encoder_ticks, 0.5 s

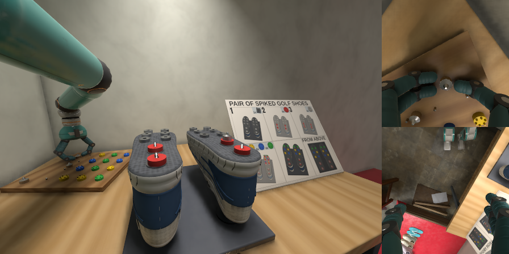R joints 106 60 -48 105 110 -114 -14, 412 -152 347, 0 0 -100, 1 100 0, 126, tips 0 -75 146, 12 74 147, -12 74 147. L joints 77 67 138 55 84 75 -90, 181 787 15, 0 -1 -100, 96 27 -1, 23, tips 0 21 129, 12 -20 131, -12 -20 131. Torso joints 457. Base. Head 46 11. Camera 171 67 257, 68 70 -19, 72 -70 0
3251,2730,1496,3241,3302,747,1885,126,0,-75,146,12,74,147,-12,74,147,2921,2808,3622,2675,3007,2900,1023,23,0,21,129,12,-20,131,-12,-20,131,457,0,0,2048,2568,2174

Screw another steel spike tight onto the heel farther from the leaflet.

3252,2729,1496,3241,3303,747,1885,126,0,-75,146,12,74,147,-12,74,147,2922,2807,3622,2676,3008,2899,1022,13,0,16,129,12,-13,130,-12,-13,131,456,0,0,2048,2568,2174
